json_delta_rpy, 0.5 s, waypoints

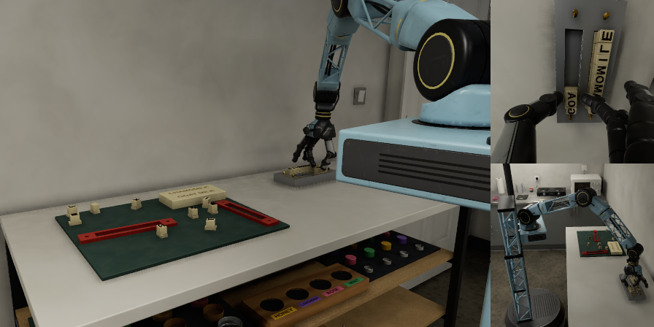R 675 -575 69, 5 -1 -100, 98 -19 5, 29, tips 0 -28 176, 30 100 174, 0 24 178, -30 100 173. Base. Camera -106 765 395, 64 -74 -21, -75 -66 2

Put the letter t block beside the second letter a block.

{"arm": {"position": {"x": -6.4, "y": 55.6, "z": 20.3}, "rotation": {"roll": 0.3, "pitch": 0.3, "yaw": 4.1}, "grip": 0.17, "thumb": {"thumb_x": 0.0, "thumb_y": 2.1, "thumb_z": -0.2}, "index": {"index_x": 0.0, "index_y": 22.9, "index_z": -15.8}, "middle": {"middle_x": 0.0, "middle_y": -0.5, "middle_z": -0.5}, "ring": {"ring_x": 0.0, "ring_y": 22.5, "ring_z": -14.9}}}
